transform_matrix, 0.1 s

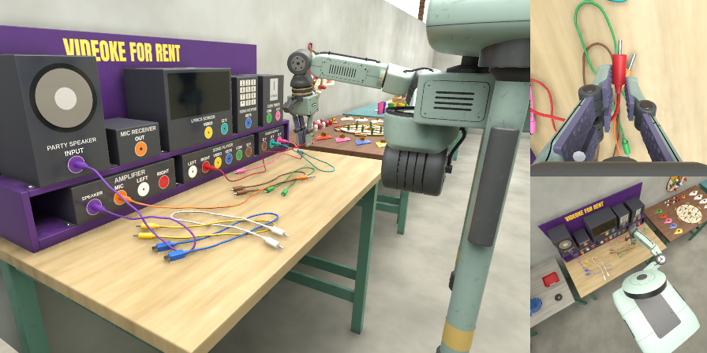R 605 -312 128, -3 -16 -99, -97 25 -1, 13. Base. Camera 130 733 369, 49 -82 -31, -86 -52 1
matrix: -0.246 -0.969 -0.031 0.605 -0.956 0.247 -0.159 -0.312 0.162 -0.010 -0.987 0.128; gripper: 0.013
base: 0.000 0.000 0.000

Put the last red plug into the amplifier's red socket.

matrix: -0.083 -0.996 -0.012 0.604 -0.985 0.084 -0.153 -0.258 0.153 -0.001 -0.988 0.139; gripper: 0.000
